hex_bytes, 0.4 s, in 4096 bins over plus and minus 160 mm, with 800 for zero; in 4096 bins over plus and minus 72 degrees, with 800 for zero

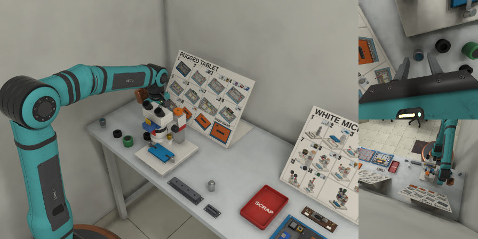R -118 874 1109, 0 100 0, -70 0 -72, 46. Base. Camera 934, -2 62 78, 100 3 0

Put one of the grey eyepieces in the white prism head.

801801812800800800960800800800
